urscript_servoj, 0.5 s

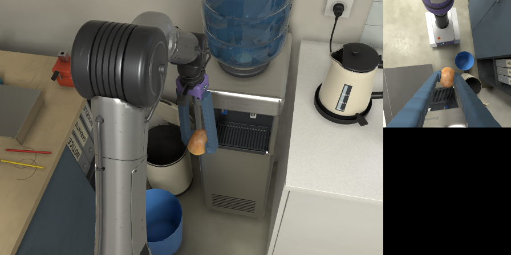R joints 1 27 110 -1 44 16, 653 -14 887, -1 -2 -100, 27 96 -2, 57. Torso joints 79. Camera -61 -232 2027, 55 18 -82, 22 -97 -7
servoj([0.0114, 0.4763, 1.9155, -0.0238, 0.7632, 0.2748])
rq_move(179)
set_torso([0.079])

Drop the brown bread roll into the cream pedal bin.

servoj([-0.1164, 0.6113, 1.9007, 0.0029, 0.6350, 0.3834])
rq_move(180)
